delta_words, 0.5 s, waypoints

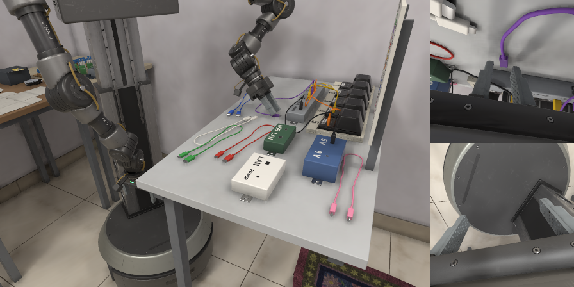R -333 733 912, -5 98 20, -94 -11 32, 110. L 202 414 985, 53 77 -36, 56 0 83, 28. Base. Camera 1239, -2 48 87, 100 4 0

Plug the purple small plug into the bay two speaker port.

R right 0 L left 1 down 9 away 1 tipleft 1 close 28 B500500500
